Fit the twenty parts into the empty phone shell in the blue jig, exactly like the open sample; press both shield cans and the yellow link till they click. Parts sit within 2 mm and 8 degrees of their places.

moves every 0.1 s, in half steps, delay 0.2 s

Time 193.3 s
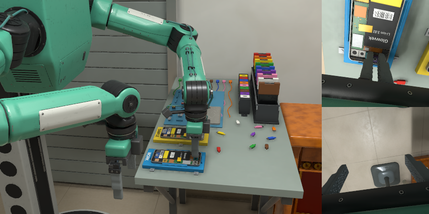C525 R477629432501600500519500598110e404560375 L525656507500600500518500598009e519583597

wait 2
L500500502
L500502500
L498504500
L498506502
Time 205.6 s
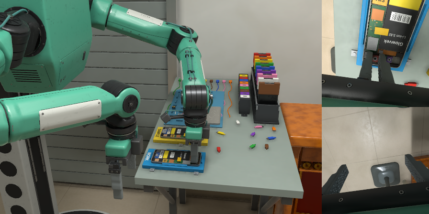C525 R477629432501600500519500598110e404560375 L524657500499600500518500598012e518583591

hold
L498498502500500500504
hold
hold
hold
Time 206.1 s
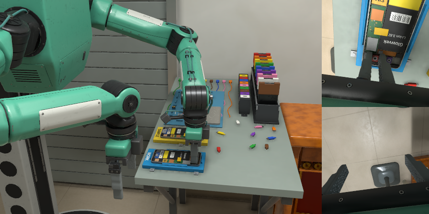C525 R477629432501600500519500598110e404560375 L524658500499600500518500598016e518584591

L500492502
L500480502
L498476502
hold
hold
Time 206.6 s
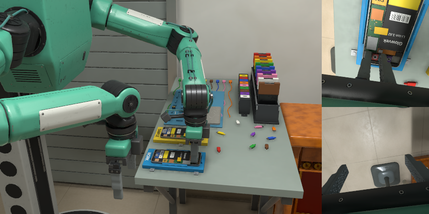C525 R477629432501600500519500598110e404560375 L524656500499600500518500598016e518583591

hold
L500486524500512500503
L500474550500528500500
L501474584500548498500
